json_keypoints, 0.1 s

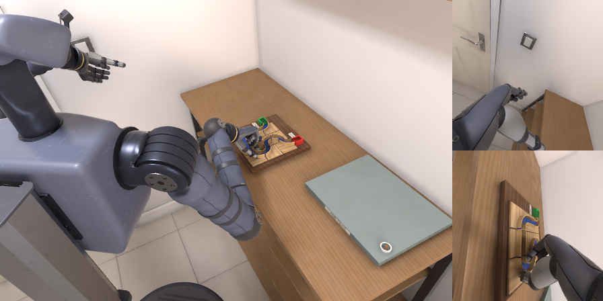R 493 -323 45, -10 -54 -83, 99 -17 0, 10, tips 15 29 124, 15 62 126, 7 45 63, -10 43 56, -22 42 51. L 489 113 397, 61 -55 -56, -44 -83 33, 96, tips 15 12 123, 21 -106 124, 4 -106 125, -13 -107 122, -28 -104 102. Camera -323 -467 795, 72 23 -66, 19 -97 -13
{"right": {"points": [504.4, -257.5, 144.7, 478.1, -320.3, 44.7, 507.5, -325.3, 44.6], "thumb": [15.1, 28.5, 124.2], "index": [15.3, 61.5, 125.8], "middle": [6.7, 45.2, 62.5], "ring": [-10.3, 43.0, 55.7], "little": [-21.9, 41.5, 50.8]}, "left": {"points": [415.5, 179.0, 464.3, 463.5, 64.5, 415.9, 514.8, 161.1, 377.2], "thumb": [15.0, 12.0, 123.1], "index": [21.1, -105.6, 124.2], "middle": [4.0, -106.2, 125.3], "ring": [-12.6, -106.9, 121.5], "little": [-28.2, -104.4, 102.2]}}

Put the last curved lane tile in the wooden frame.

{"right": {"points": [504.8, -257.5, 145.6, 478.3, -320.3, 45.7, 507.5, -325.2, 45.5], "thumb": [15.1, 27.4, 124.2], "middle": [6.6, 45.3, 62.5], "ring": [-10.5, 43.3, 55.6], "little": [-21.4, 41.5, 50.7]}, "left": {"points": [415.9, 178.7, 464.2, 464.2, 64.3, 415.8, 515.2, 161.0, 377.1]}}
